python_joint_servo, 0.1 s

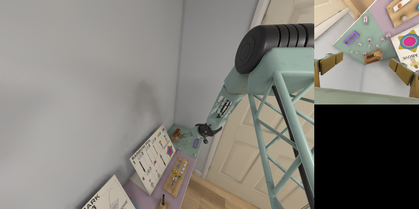R joints -22 45 114 138 20 21, 833 399 174, 45 42 -79, -70 72 -1, 176. Torso joints 163. Base. Camera 57 260 863, 75 49 -45, 54 -84 0
arm.servo_j([-0.376, 0.778, 1.998, 2.416, 0.350, 0.371])
arm.gripper.move(0.176)
torso.move(0.163)
base.move(0.000, 0.000, 0.000)

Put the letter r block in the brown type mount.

arm.servo_j([-0.379, 0.824, 1.984, 2.465, 0.361, 0.325])
